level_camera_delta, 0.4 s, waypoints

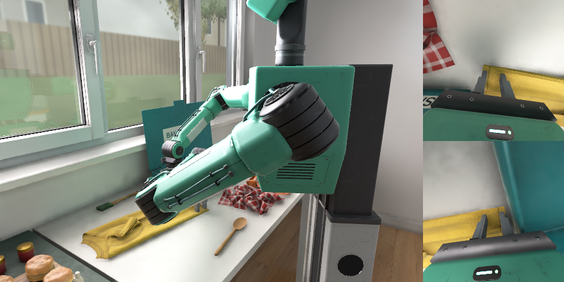R -151 526 1131, 4 100 -3, 68 0 73, 28. L -43 526 1035, -4 100 4, -69 1 -72, 29. Base. Camera 543, 0 24 97, 100 0 0

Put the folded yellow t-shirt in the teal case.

R499503498500501499492 L497503498500500500490 B500500501
